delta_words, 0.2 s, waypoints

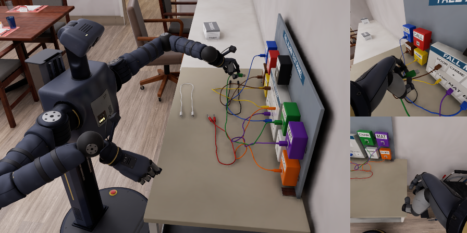R -114 716 734, 22 86 45, 90 0 -43, 14, tips 17 26 106, 17 67 108, 7 43 75, -10 40 66, -21 39 60. L 278 736 1381, 50 86 -14, -38 6 -92, 3, tips 19 -36 106, 18 -63 108, 6 -45 63, -10 -43 56, -22 -42 51. Base. Camera 941, -2 57 82, 100 4 0

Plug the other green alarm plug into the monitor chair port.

R right 1 tipaway 0 close 1t500500500i499500500m500500500r500500500l501500499 L right 69 down 89 away 15 ccw 8 tipright 1 close 3t503470474i509535470m500500500r500501501l501501501 B500500501
